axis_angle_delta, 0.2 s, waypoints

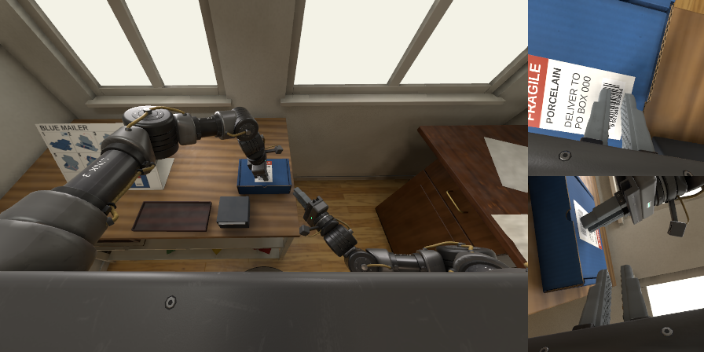R 437 -123 942, 85 53 -9, 11 0 99, 12. L 543 -6 891, -1 -24 -97, -100 0 0, 13. Base. Head 0 56. Camera 121 1 1519, 56 0 -83, 0 -100 0

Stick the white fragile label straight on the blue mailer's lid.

right position: 0.0 0.0 0.0
left position: 0.0 0.0 -0.9; rotation: 0.14 0.87 -0.48 0.1
base: 0.0 0.0 0.0
